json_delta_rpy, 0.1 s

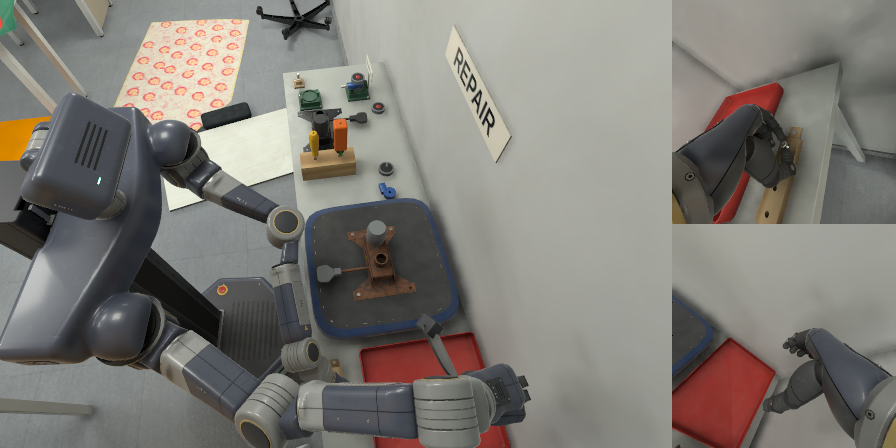R 682 -325 375, 0 0 -100, 98 21 0, 88, tips 15 -4 124, 21 99 126, 4 99 125, -12 99 122, -28 99 105. L 458 -341 11, 9 -8 -99, -71 69 -12, 7, tips 18 -30 107, 19 -60 108, 6 -44 70, -10 -41 62, -21 -39 56. Base. Camera 460 -374 1039, 0 49 -87, 100 -3 -2

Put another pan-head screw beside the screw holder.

{"left": {"grip": 0.12, "little": {"little_x": 0.4, "little_y": -0.1, "little_z": 1.3}}}
